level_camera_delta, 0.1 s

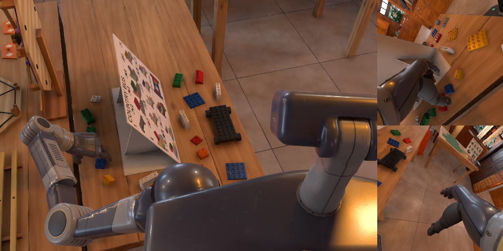R 420 913 712, 0 100 0, 1 0 100, 96, tips 15 -12 123, 21 106 124, 4 106 125, -13 107 122, -28 104 102. L -299 1035 720, -2 96 26, -100 0 -9, 55, tips 15 1 124, 15 -94 125, 6 -44 75, -10 -40 66, -22 -39 60. Base. Camera 1129, 0 77 64, 100 0 0

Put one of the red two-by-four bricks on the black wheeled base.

R500500500500500500500 L500500500500500500500t500500500i500500500m500500500r500500500l500500500 B500539464
